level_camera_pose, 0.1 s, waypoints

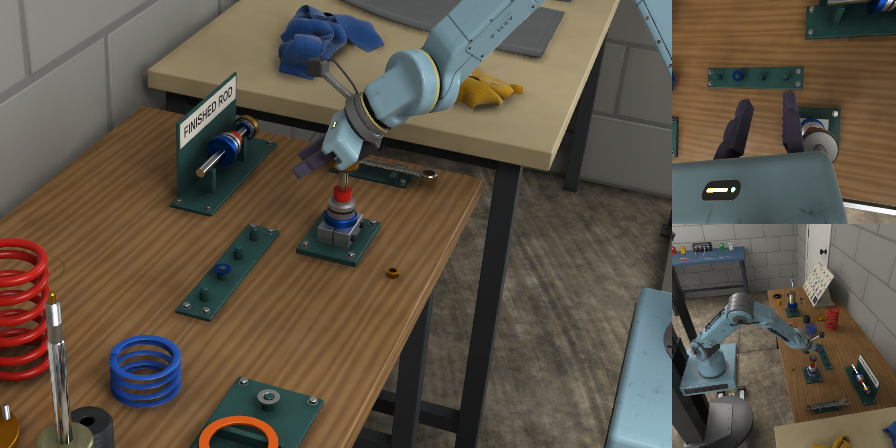R 3 712 1365, -74 66 12, 15 -1 99, 36. Camera 860, 3 51 86, 100 -6 0
R501678591426566512515499599036

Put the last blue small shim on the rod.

R490685580426567512515500599035
